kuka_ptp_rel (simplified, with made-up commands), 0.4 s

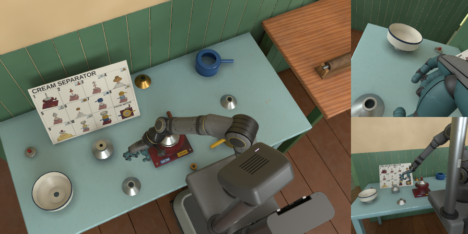R joints -21 14 20 120 59 33 -64, 294 352 895, -35 17 -92, 45 89 0, 28, tips 13 11 91, 13 67 92, 5 36 63. Torso joints 481. Base. Camera -134 460 2266, 36 -22 -91, -42 -91 5

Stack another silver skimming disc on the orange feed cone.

PTP_REL {A1 -1.74, A2 17.66, A3 5.09, A4 -5.10, A5 5.62, A6 -8.35, A7 -15.71}
GRIP(28.5)
